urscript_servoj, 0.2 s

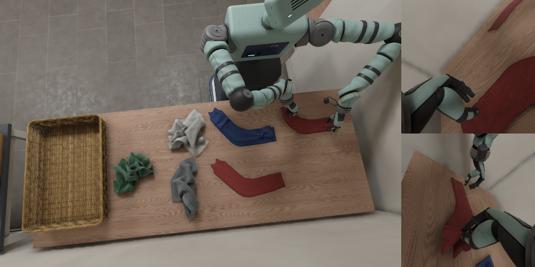R joints 112 14 -101 110 65 -66 116, 350 153 65, 0 0 -100, 73 68 0, 0, tips 14 38 102, 19 48 105, 3 44 104. L joints 56 99 -72 127 54 -48 84, 445 360 56, 0 0 -100, -100 0 0, 20, tips 11 -23 104, 19 -55 106, 3 -56 105. Torso joints 212. Base. Camera 650 -328 1186, -20 1 -98, 10 100 -1
servoj([1.9514, 0.2398, -1.7619, 1.9182, 1.1312, -1.1585, 2.0297]) # right
rq_move(255) # right
set_thumb([0.014, 0.038, 0.102]) # right
set_index([0.019, 0.048, 0.105]) # right
set_middle([0.003, 0.044, 0.104]) # right
servoj([0.9731, 1.7201, -1.2538, 2.2120, 0.9432, -0.8338, 1.4690]) # left
rq_move(192) # left
set_thumb([0.011, -0.023, 0.104]) # left
set_index([0.019, -0.055, 0.106]) # left
set_middle([0.003, -0.056, 0.105]) # left
set_torso([0.212])
set_base([0.000, 0.000, 0.0000])

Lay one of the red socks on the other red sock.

set_thumb([0.017, 0.065, 0.085]) # right
set_index([0.016, 0.025, 0.093]) # right
set_middle([0.004, 0.036, 0.099]) # right
servoj([0.9589, 1.7146, -1.2550, 2.2188, 0.9164, -0.8367, 1.4918]) # left
rq_move(176) # left
set_thumb([0.012, -0.022, 0.105]) # left
set_index([0.018, -0.057, 0.106]) # left
set_middle([0.003, -0.057, 0.105]) # left
set_base([0.000, 0.000, 0.0002])
